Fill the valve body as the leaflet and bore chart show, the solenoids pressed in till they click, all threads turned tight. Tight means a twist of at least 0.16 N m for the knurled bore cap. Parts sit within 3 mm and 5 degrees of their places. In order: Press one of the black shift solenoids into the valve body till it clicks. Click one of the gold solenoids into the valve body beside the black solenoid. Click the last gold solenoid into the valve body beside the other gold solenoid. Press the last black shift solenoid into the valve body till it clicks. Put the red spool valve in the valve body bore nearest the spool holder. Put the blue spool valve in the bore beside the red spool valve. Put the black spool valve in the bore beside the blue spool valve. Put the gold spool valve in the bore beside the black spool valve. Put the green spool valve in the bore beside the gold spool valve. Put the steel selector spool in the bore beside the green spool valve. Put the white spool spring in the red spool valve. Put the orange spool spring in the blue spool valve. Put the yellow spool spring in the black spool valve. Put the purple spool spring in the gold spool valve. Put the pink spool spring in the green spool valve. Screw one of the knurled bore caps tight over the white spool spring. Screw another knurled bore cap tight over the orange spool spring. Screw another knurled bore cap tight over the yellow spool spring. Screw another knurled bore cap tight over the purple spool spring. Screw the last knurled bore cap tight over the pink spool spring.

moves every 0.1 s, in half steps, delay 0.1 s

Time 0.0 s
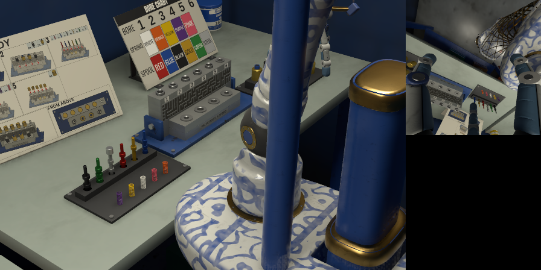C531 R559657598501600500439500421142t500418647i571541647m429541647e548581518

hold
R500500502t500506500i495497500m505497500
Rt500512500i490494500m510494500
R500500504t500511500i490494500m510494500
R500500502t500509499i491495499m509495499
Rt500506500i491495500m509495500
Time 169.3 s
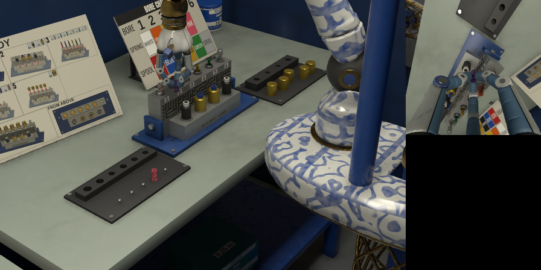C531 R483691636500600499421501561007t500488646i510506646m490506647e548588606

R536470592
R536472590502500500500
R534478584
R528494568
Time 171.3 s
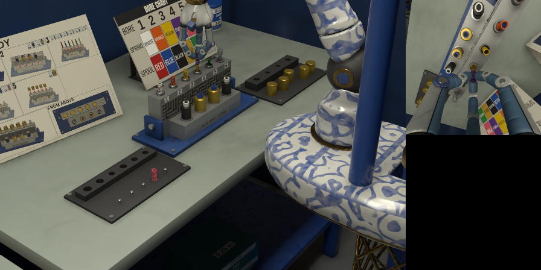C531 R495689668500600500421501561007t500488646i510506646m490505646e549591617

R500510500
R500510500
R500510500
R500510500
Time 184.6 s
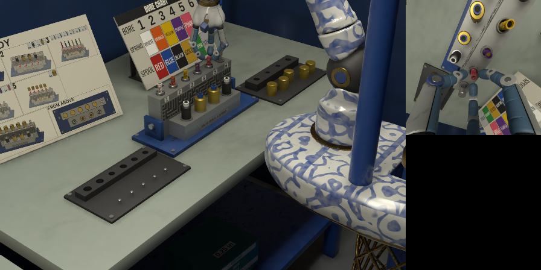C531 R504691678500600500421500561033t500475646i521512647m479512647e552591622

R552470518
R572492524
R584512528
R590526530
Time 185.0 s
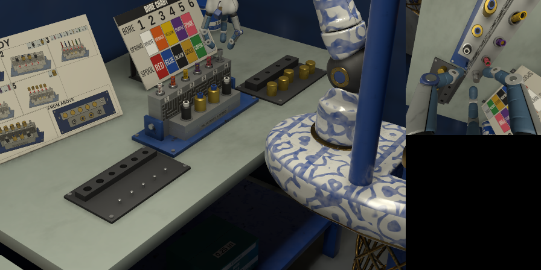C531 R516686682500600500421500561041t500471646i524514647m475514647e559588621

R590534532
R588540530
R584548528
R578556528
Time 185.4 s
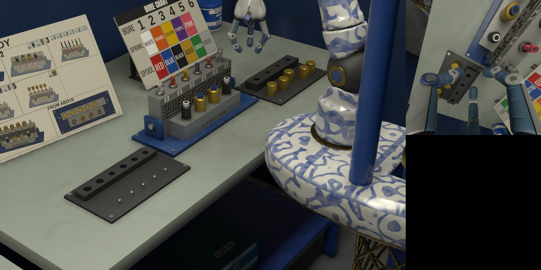C531 R536694689500600499421500561041t500471646i524514647m475514647e563588626

R568570524
R552578518502500500500
R530572510
R510560504
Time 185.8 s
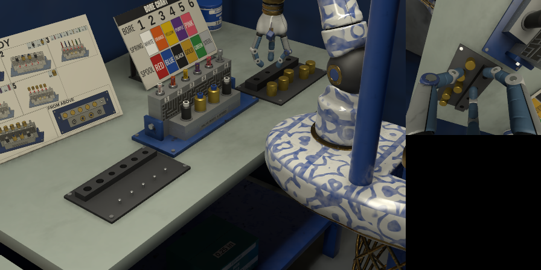C531 R549708693500600499421500561041t500471646i524515647m475514647e564592633

R502542502
R500522500
R500508498
R498502500
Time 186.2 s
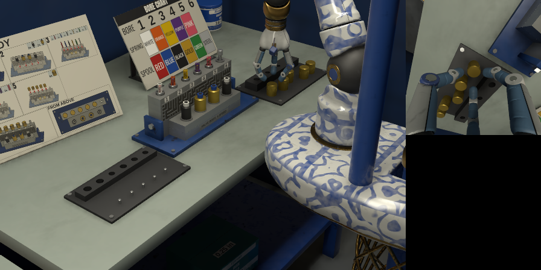C531 R550718694500600500421500561041t500471646i524514647m475514647e562596638

hold
hold
hold
R500514498
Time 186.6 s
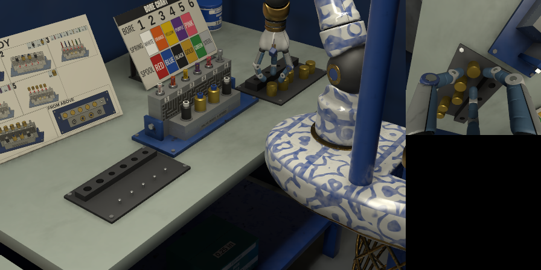C531 R550718694500600500421500561041t500471646i524514647m475514647e562596639

R498528498e486514512
R498528500
R500520500t500502500i498498500m502499500
R502510500t500504500i496497500m504498500
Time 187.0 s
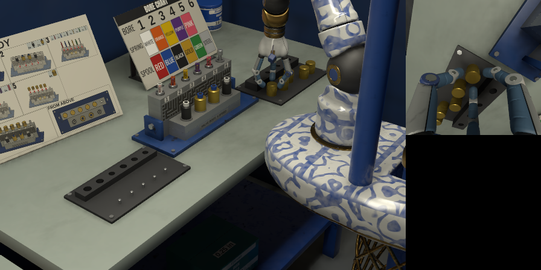C531 R550723694500600500421500561041t500471646i524514647m475514647e560598641

R500504500t500504500i496497500m504498500
Rt500504500i495497500m504498500
Rt500504500i495497500m504498500
R500500500t500504500i495497500m504498500
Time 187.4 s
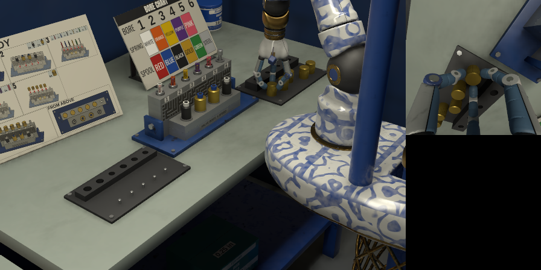C531 R550724694500600500421500561031t500476646i520511647m480512647e560599642

Rt500505500i499500500m504498500
Rt500503499i495497498m504497498
Rt500511495i484491492m514492493
R500498500500498500500t500515493i479488488m519489489
R500482498500484500500t500515493
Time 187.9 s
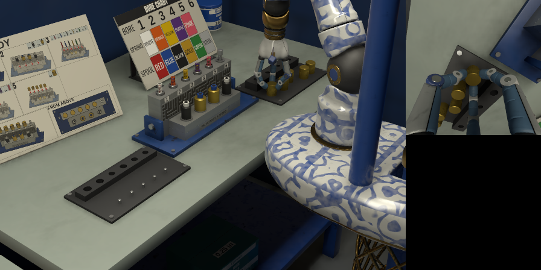C531 R550724694500600500421500561025t500479646i517510647m482510646e560599641

R496466496500466500500i482489489
R486450490500446500500
R478442482500430498500t500516492i480488488m521488488
R466440472500422498500t500518491i478487486m523486486
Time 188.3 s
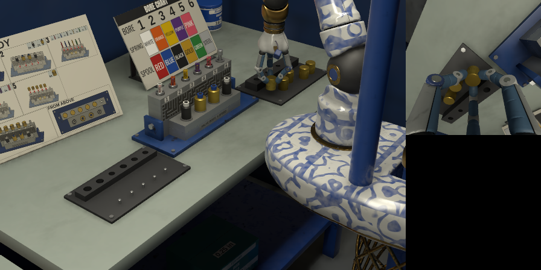C531 R548715692500600500406500533024t500479646i516509646m482510646e564593635

R452444464498422500500t500520489i475485483m525485483
R442452460498422500500
R436458456500424500500t500520490i476485484m525485484
R430462448500424498500
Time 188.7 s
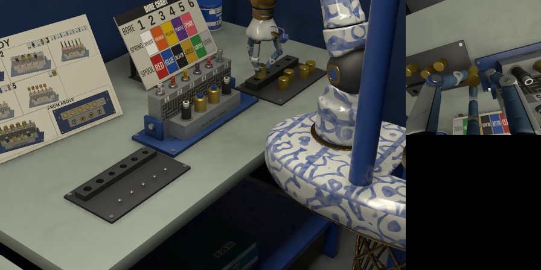C531 R537704684500600500404500474023t500480646i516509646m483510646e566588627

R426466446498422498500
R424468446498422500500
R424470444498424500500
R424468444498424500500
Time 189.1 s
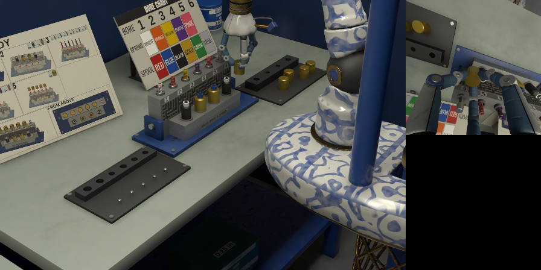C531 R520696672501600500435501424023t500480646i516509646m483510646e565586621

R422468444498424502500
R424470444498422502500
R424470444500422500500
R424470444500424500500
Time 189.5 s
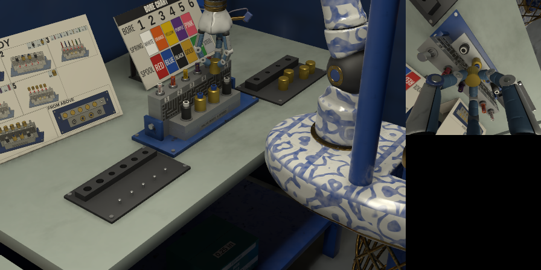C531 R503689659500600500490500401023t500480646i516509646m483510646e562586619

R422468444498424500500
R424468446498424500500
R424470444498422500500
R424478444500422502500
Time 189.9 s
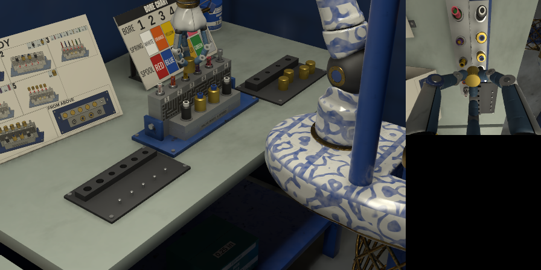C531 R486682647501600500548499412023t500480646i516509646m483510646e556589620

R428486448500424502500
R448506462498434500500
R466524476498446500500
R484524488500464502500
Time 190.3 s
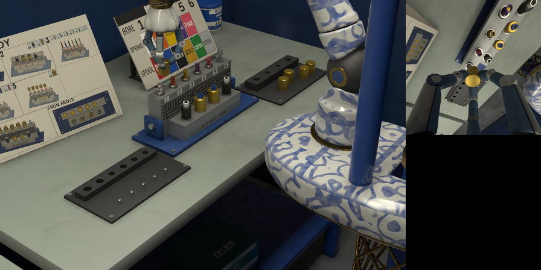C531 R473681637501600499586499450023t500480646i516509646m483510646e548594623

R496518496500482502500
R502510500t500517492i478487487m521486487
Rt500514493i483490490m517489490
hold
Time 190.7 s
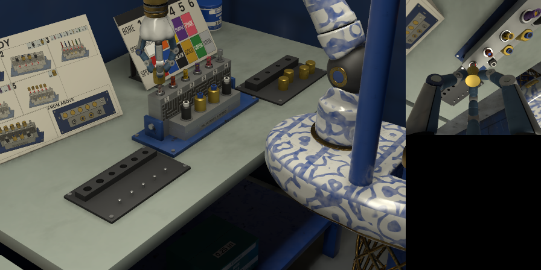C531 R471685636500600499592499461023t500479646i516509646m483510646e547594624

hold
hold
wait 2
R500502502
R500506502
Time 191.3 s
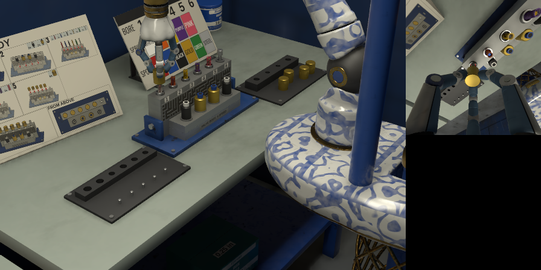C531 R471685636500600499592500461024t500479646i516509646m482510646e548594624

R500508502
R500510500
R500510500
R500510500
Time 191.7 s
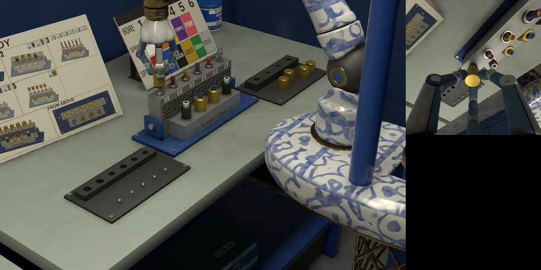C531 R471687636500600499592499461024t500479646i516509646m482510646e547595625

R500510500
R500510500
R500510500
R500510500
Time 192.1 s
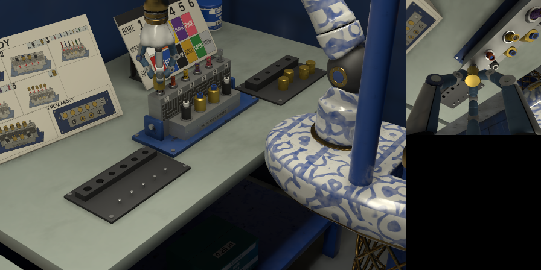C531 R471689636500600499592499461024t500479646i516509646m482510646e546595625

R500510500
R500510500
R500510500500498500500
R502510500
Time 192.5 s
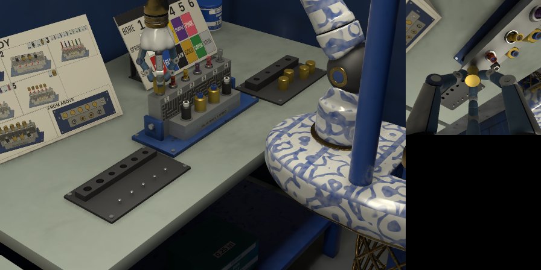C531 R471692636500600499592500461024t500479646i516509646m482510646e546596626

R502510500
R498510500i483489490m517488490
R500498500t500516493i481488489m519487489
hold
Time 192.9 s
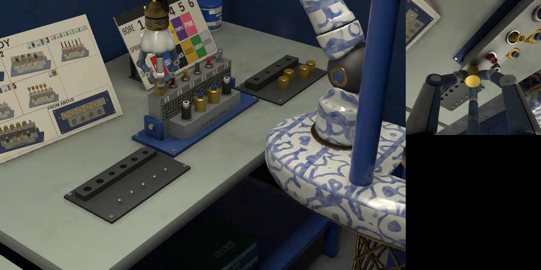C531 R472693636500600499592499462024t500479646i516509646m483510646e545596626

hold
hold
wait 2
R498500500500546500500t500514494i483489491m517488491
R498500500500592502500
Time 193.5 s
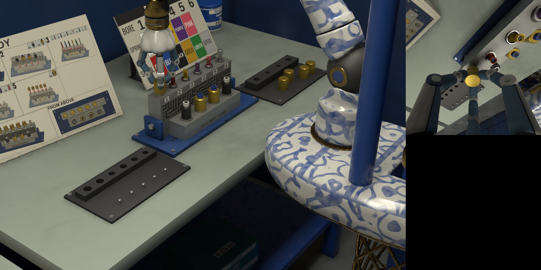C531 R472693636500600499590499457024t500479646i516509646m483510646e546596626

R498498500500606502500t500515493i482489490m518487489
R498498500500608500500t500517492i479487487m520485487
R498500502500606500500t500519490i476486485m523484485
R498498502500606502500t500520490i475486484m524483484
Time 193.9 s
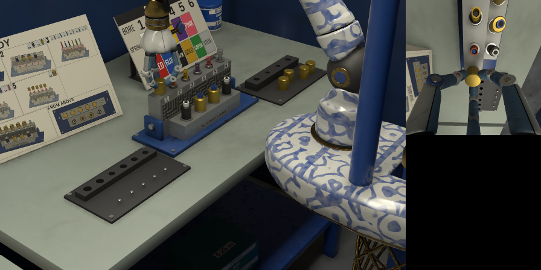C531 R472693636500600499532499405024t500480646i517509646m483510646e544595621

R498498502500608502500
R498498502500608500500m523483484
R498498502500608500500
R500498502500606502500
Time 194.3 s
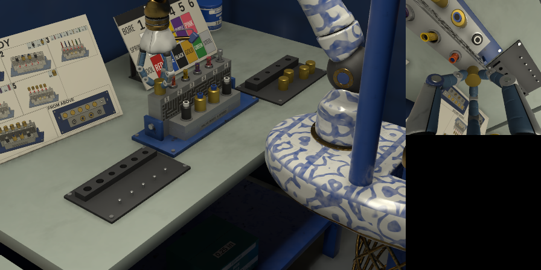C531 R471693636500600500452500412023t500480646i517509646m483510646e543594617

R500498502500608502500
R500498502500608500500
R500498502500606500500
R500498502500606502500
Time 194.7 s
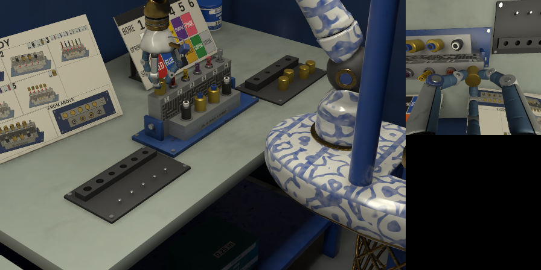C531 R471693636500600500401500485023t500480646i517509646m483510646e541594612

R500496502500608502500
R500496500500608500500
R500498500500608500500e488502474
R500498500500608500500
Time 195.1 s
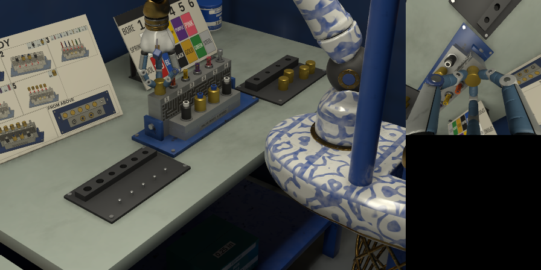C531 R471693636500600500422500563023t500480646i516509646m483510646e539594607

R500496500500606500500
R502496500500606502500
R502496500500606502500
R500496498500606500500
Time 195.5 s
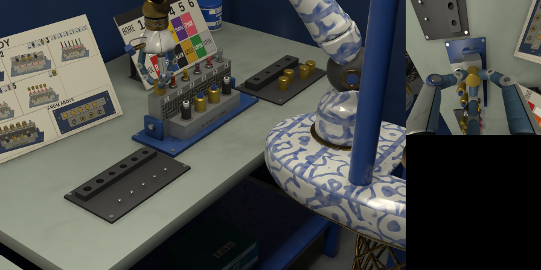C531 R471693636500600500492500600023t500480646i516509646m483510646e537594603

R500496498500606500500
R500496498500604500500
R500496498500608500500
R500496498500608502500
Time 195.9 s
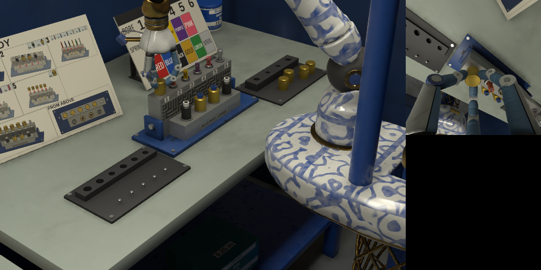C531 R472693637501600500568499573023t500480646i516509646m483510646e535596598

R500496496500606502500
R498496496500606500500e486510472
R498496498498606500500
R498496496498606500500
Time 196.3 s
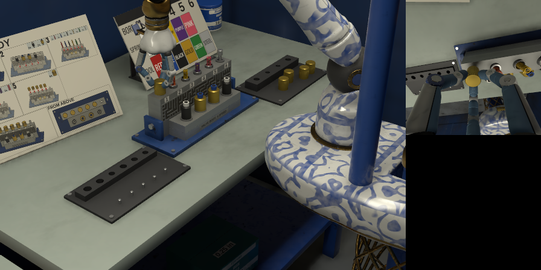C531 R472693637501600500599499511023t500480646i516509646m483511646e533597594

R498496496500606500500
R498496496500598500500e478522458
R496496496500562500500
R496496498
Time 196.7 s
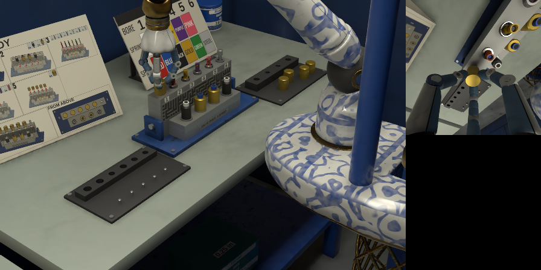C531 R472693637500600500580499440023t500480646i517509646m483510646e529600588

hold
hold
R498494498t500510495i486493493m512490493
R496490498500494502500t500499500i499500500m500500501
R496486498500474502500i501500500m499500500e504496502
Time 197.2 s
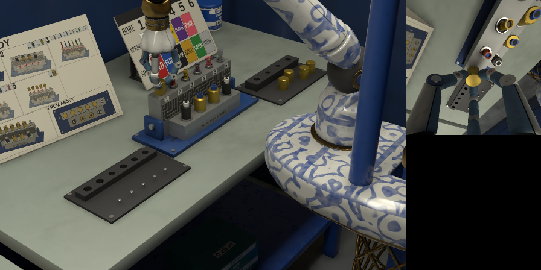C531 R472693637500600500578500437024t500479646i518509647m483511646e529601586

R498484498500448500500t500499500i500500499m499500499
R500486498500416498500t500498500i500499499m498501499
R500490500500394500500t500497500i500499499m497502500
R500494500500386500500t500498500i502501499m497502500
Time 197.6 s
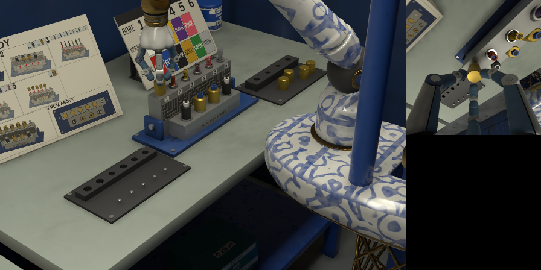C531 R471690636501600500598499481028t500477646i520511647m482512646e531598589

R502498500500384500500t500498500i503502499m497501500
R500498500500384500500i502502500
R500500502502384500500t500499501m498500501
R500500502502384500500t500499501
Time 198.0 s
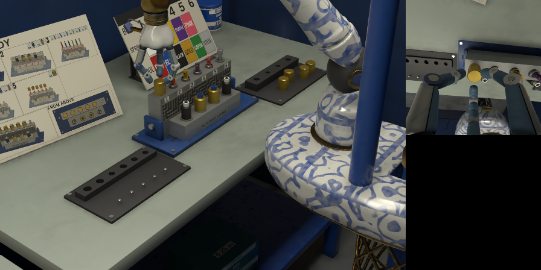C531 R471690636501600500576500565034t500475646i522512646m478513646e535596595

R500500500500384500500
R500498500500386500500
R502498500500384500500
R502500500500384498500
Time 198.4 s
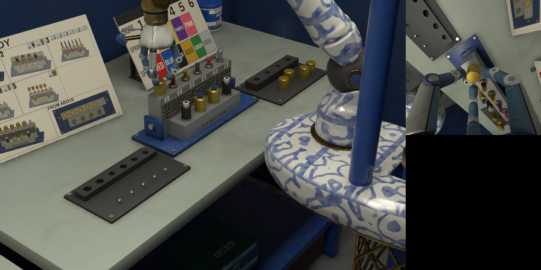C531 R471690636500600501498499600036t500474647i522513646m477513647e537594600

R500500500500384498500
R500500500500384500500
R500500502500384500500
R500500500500384500500
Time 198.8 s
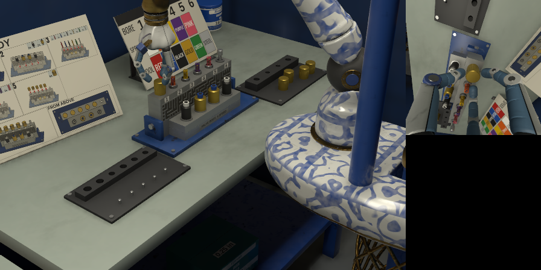C531 R471690636500600501420499560036t500474647i522513646m477513647e540593605

R500500500500386500500
R502498500500384498500e506498514
R502498500500386498500
R500500500500384500500
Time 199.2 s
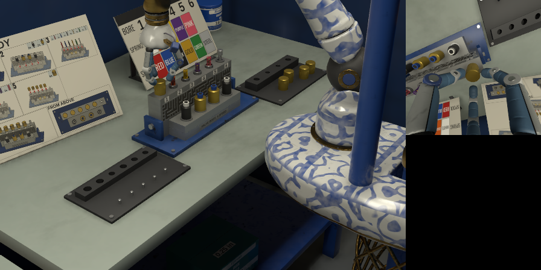C531 R471690636500600500403500477036t500474647i522513646m477513647e541593609

R500500502500382500500
R500500500502384500500
R500502500502384500500
R502502500500384498500
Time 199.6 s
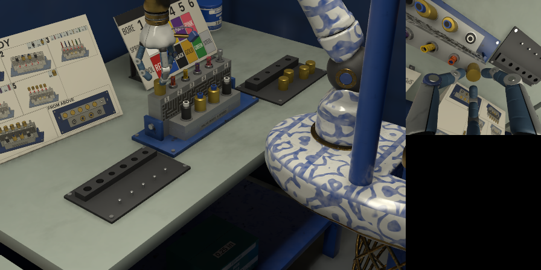C531 R471690636499600500458500409036t500474647i522513646m477513647e543593614

R500506500500386498500
R500508500500384500500
R500508500500384500500
R502508500500384498500
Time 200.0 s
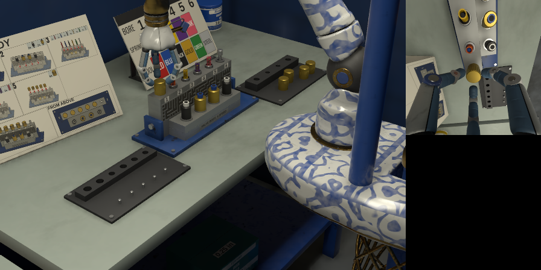C531 R471691636500600499544499410036t500474647i522513646m477513647e544594619

R500506500500390498500t500503500i498499500m503498500
R500504500500424500500t500506500i496498500m505497500
R500502500500460502500m505497500
R500500500500484500500t500506500i496498500m505497500
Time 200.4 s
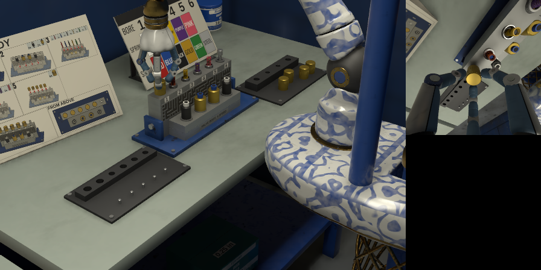C531 R471692636500600499591499458029t500478647i520512646m480511647e545595623

Rt500502499i499499500m502499499
Rt500509496i490493495m512494494
Rt500517491i480488488m521488487
R500500500500508502500t500522488i474484483m527485482
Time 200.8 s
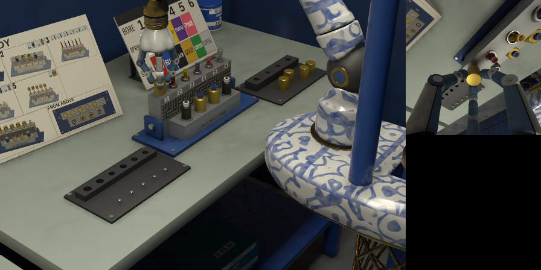C531 R471692636501600499592499462025t500480647i518511646m482510647e544595623

R500498500500546502500i475485484
R500498500500586500500
R500498500500604500500i475486484e492494472
R502498500500606500500m525485484
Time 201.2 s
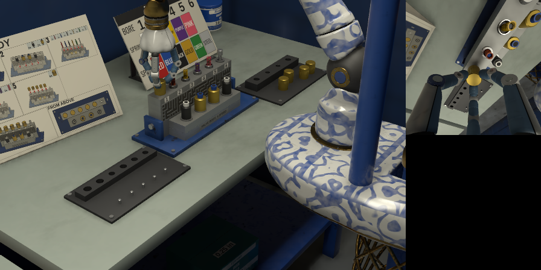C531 R471693636500600499574500433024t500481646i519510646m483510646e544595621

R502498500500606502500
R500496500500606502500
R500496498500606500500
R500498498500606500500i474488484
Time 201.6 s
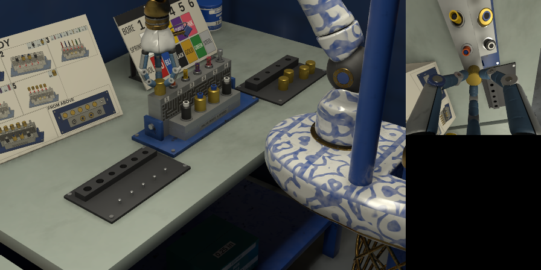C531 R471693636499600500501500400024t500481646i519510646m483510646e543594616

R500496498500608502500
R500496498500608502500
R500496498498606500500
R498496498498606500500
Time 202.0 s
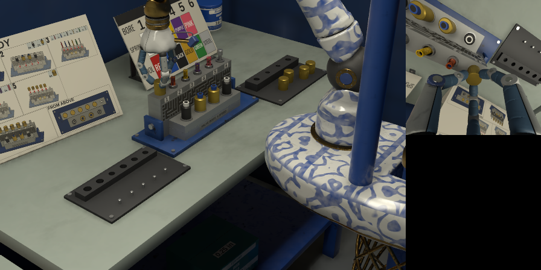C531 R472693636500600500421500439024t500481646i518510646m483510646e541593611

R498496498500606502500
R498496498500606502500e492500472
R498496498500606500500
R496496498500606500500
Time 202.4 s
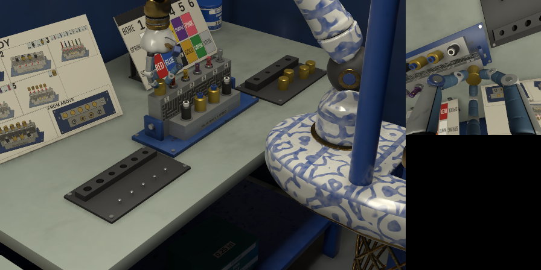C531 R472693636500600500400500506024t500481646i518510646m483510646e539594607

R496496498500608502500
R498496498500606502500
R498496498500606502500i475488485m526485483
R496496500500608500500
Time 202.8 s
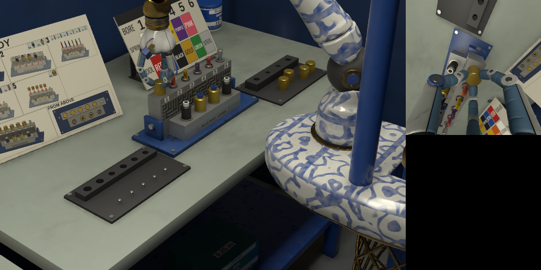C531 R472693636500600500444500583024t500481646i517510645m482510646e537594602

R496496500500606500500
R498496500500606500500
R498496498500606502500
R498496500500606502500
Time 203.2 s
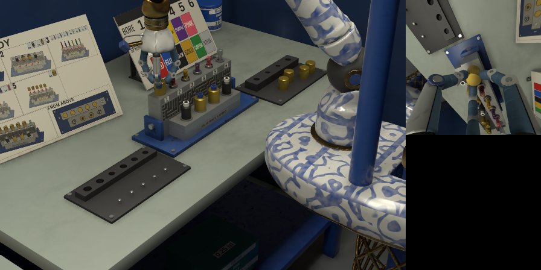C531 R471693636501600500523500597024t500481646i517511645m482509647e535596598

R498496500500606500500e486510472
R498496498500606500500
R500496498500608500500
R500496498500606500500t500519490i475486484m527484482
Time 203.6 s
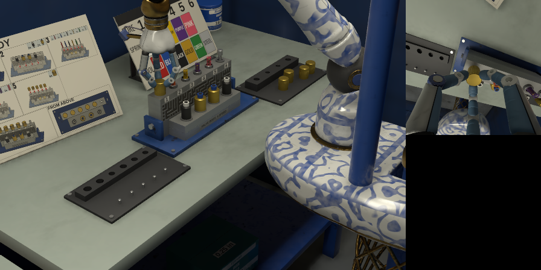C531 R471693636501600500587500550024t500482646i517511646m482510647e532598592

R500496498500606500500
R500496498498606500500
R500496498498608500500
R500498498500600500500e482520466
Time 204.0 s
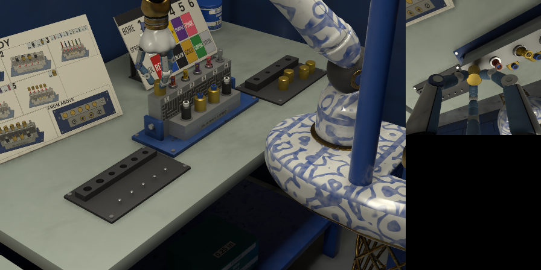C531 R471693636500600499595499470024t500482646i518511646m483510646e529601587

R500496496500560500500
R500496496500520500500
hold
hold
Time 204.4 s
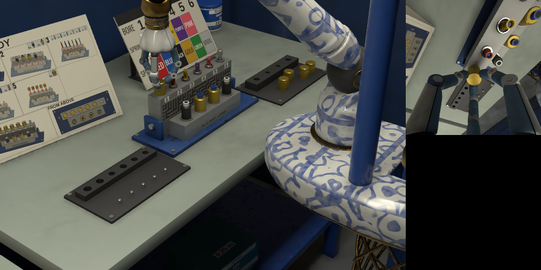C531 R471693637500600500578500437024t500481646i519510646m483510646e527602584

Rt500510496i485493494m514492493
R500494496498496500500t500501500i499500500m501500500
R500492496500474500500t500499500i501500500m499500500
R500492498500446500500t500499499i501501499m499501499
